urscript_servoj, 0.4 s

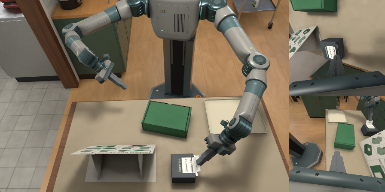R joints 75 56 -69 107 -69 70 -45, 569 -180 204, -2 64 -76, 100 3 0, 0. L joints 80 35 -83 50 -70 58 -156, 864 280 113, 37 -50 -79, -20 78 -59, 1. Torso joints 742. Base. Camera 1316 251 1138, -58 -25 -77, -28 96 -10
servoj([1.3035, 0.9738, -1.2081, 1.8728, -1.1974, 1.2275, -0.7791]) # right
rq_move(255) # right
servoj([1.3954, 0.6151, -1.4415, 0.8686, -1.2177, 1.0069, -2.7194]) # left
rq_move(254) # left
set_torso([0.742])
set_base([0.000, 0.000, 0.0000])

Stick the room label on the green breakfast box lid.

servoj([1.3047, 0.9772, -1.2070, 1.8797, -1.1974, 1.2264, -0.7755]) # right
rq_move(252) # right
servoj([1.4844, 0.6133, -1.4583, 0.9150, -1.2500, 1.0716, -2.6320]) # left
rq_move(255) # left
set_base([0.000, 0.000, -0.0003])
